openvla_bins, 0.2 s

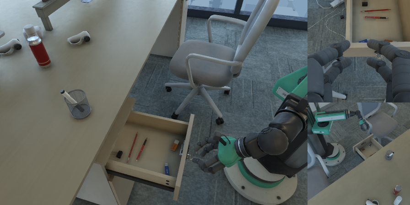R 163 192 731, -66 35 66, 27 -71 65, 27, tips 18 -21 146, 18 22 147, -18 22 147, -18 -22 146. Camera 1428, -1 -68 -74

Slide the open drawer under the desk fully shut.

128 139 140 128 127 129 55 128 128 128 128 128 128 128 128 128 128 128 128
